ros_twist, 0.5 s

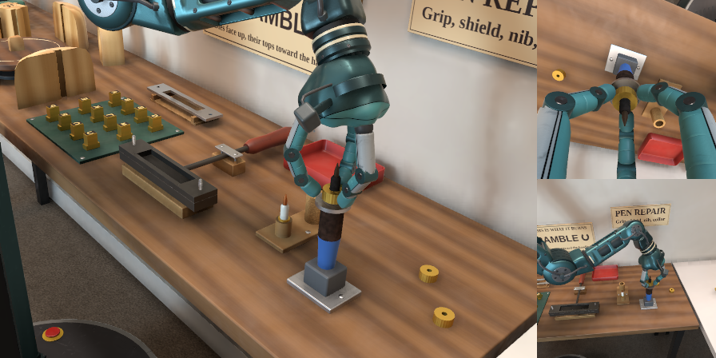R 566 -126 155, -1 1 -100, -68 73 1, 29, tips 0 -23 153, 19 11 152, -19 11 153. Base. Camera 622 -767 507, -18 86 -48, 97 23 5

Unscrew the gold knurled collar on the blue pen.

twist: {linear: {x: 0.002, y: -0.001, z: 0.000}, angular: {x: 0.00, y: -0.01, z: -1.96}}
gripper: {position: 0.032}
thumb: {thumb_x: 0.000, thumb_y: -0.004, thumb_z: -0.002}
index: {index_x: 0.002, index_y: 0.001, index_z: 0.000}
middle: {middle_x: -0.002, middle_y: 0.001, middle_z: -0.002}
cmd_vel: {linear: {x: 0.000, y: 0.000}, angular: {z: 0.000}}
